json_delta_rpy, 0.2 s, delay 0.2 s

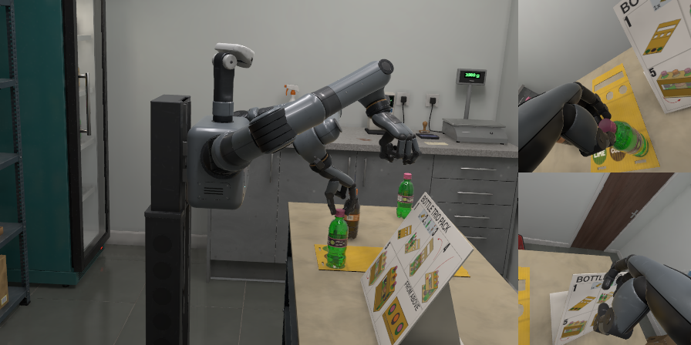R 539 -279 339, 0 0 -100, 73 -68 0, 12, tips 17 27 107, 26 66 109, 6 44 75, -13 40 67. L 411 -171 173, 0 -1 -100, -95 -31 1, 20, tips 17 -29 123, 25 -66 124, 6 -66 124, -14 -43 57. Base. Camera 251 -1788 663, -5 97 -24, 100 6 4

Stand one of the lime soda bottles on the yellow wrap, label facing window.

{"left": {"grip": 0.29, "thumb": {"thumb_x": 0.0, "thumb_y": 4.9, "thumb_z": 0.3}, "index": {"index_x": 0.6, "index_y": -3.7, "index_z": 0.1}, "middle": {"middle_x": 0.0, "middle_y": -4.9, "middle_z": 0.1}, "ring": {"ring_x": 0.0, "ring_y": -0.3, "ring_z": 1.0}}}
